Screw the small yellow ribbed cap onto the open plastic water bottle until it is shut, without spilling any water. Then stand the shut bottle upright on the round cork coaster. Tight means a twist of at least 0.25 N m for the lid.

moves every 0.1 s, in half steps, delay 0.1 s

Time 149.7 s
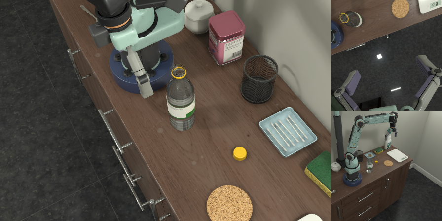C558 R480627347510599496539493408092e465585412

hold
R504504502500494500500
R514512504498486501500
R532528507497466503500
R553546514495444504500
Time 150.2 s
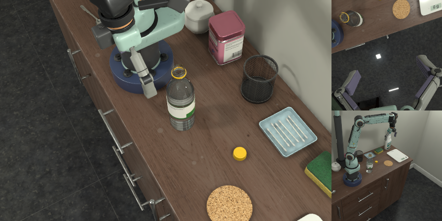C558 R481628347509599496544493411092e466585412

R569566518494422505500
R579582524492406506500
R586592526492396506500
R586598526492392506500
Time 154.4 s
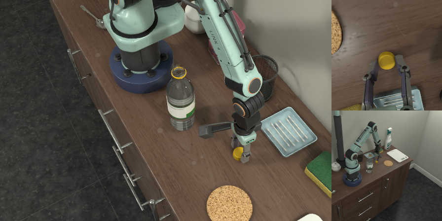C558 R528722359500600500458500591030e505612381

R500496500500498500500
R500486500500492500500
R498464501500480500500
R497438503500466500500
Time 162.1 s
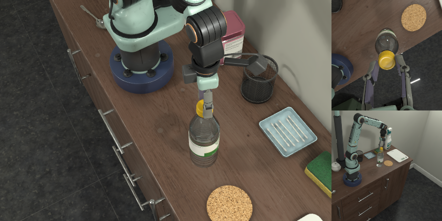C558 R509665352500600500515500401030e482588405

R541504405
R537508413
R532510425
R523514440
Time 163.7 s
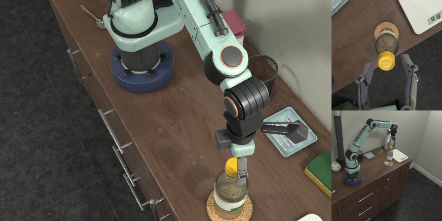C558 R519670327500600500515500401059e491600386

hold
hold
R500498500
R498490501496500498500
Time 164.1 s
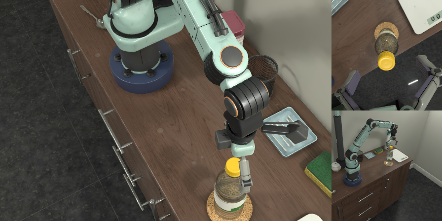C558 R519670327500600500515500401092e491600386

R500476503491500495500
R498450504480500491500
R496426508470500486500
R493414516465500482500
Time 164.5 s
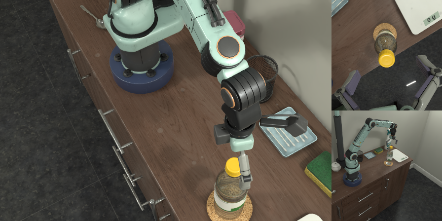C558 R518665328504600492515492401092e488595392

R489412524462500482500
R485422533465500482500
R482436535469500484500
R484456531477500488500
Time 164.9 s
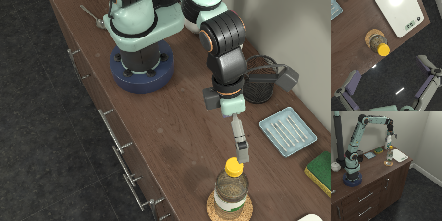C558 R517651331513595473513471405092e482588405

R488472523485500494500
R493486514492500496500
hold
hold
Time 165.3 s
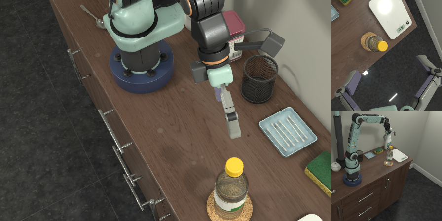C558 R514645336518591462511460409092e476585414

hold
hold
hold
hold
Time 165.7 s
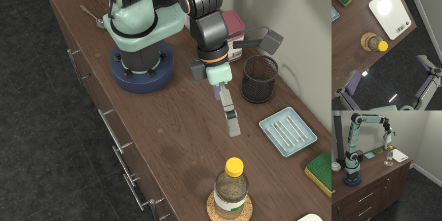C558 R514645336519590462511459409092e476585415

hold
hold
hold
hold
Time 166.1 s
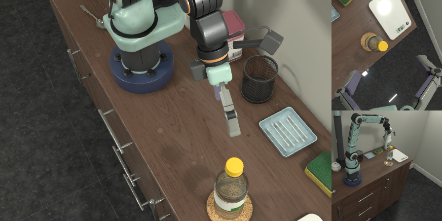C558 R514645336519591462511460409092e476585415

done
